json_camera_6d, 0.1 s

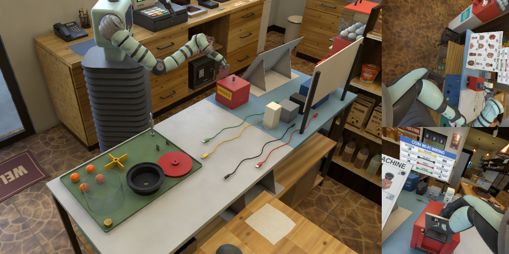R 190 -347 1852, 47 60 64, 52 40 -76, 0, tips 13 33 103, 20 45 105, 6 45 106. L -126 -764 2095, 34 64 -69, -39 -57 -72, 81, tips 13 10 103, 18 -89 104, 3 -90 105. Base. Camera 1063, 1 -79 -62
{"right": {"position": [0.190, -0.347, 1.852], "rotation": [0.711, -0.692, 0.121, 0.519, 0.400, -0.756], "gripper": 0.000, "thumb": [0.013, 0.033, 0.103], "index": [0.020, 0.045, 0.105], "middle": [0.006, 0.045, 0.106]}, "left": {"position": [-0.126, -0.764, 2.095], "rotation": [0.860, -0.508, -0.056, -0.385, -0.572, -0.724], "gripper": 0.081, "thumb": [0.013, 0.010, 0.103], "index": [0.018, -0.089, 0.104], "middle": [0.003, -0.090, 0.105]}, "base": [0.000, 0.000, 0.000]}

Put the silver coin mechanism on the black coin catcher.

{"right": {"position": [0.192, -0.344, 1.852], "rotation": [0.711, -0.693, 0.121, 0.520, 0.402, -0.754], "gripper": 0.000, "thumb": [0.015, 0.054, 0.093], "index": [0.018, 0.036, 0.101], "middle": [0.004, 0.033, 0.099]}, "left": {"position": [-0.126, -0.764, 2.094], "rotation": [0.859, -0.508, -0.058, -0.387, -0.571, -0.725], "gripper": 0.081, "thumb": [0.013, 0.010, 0.103], "index": [0.018, -0.089, 0.104], "middle": [0.003, -0.089, 0.105]}, "base": [0.000, 0.000, 0.000]}
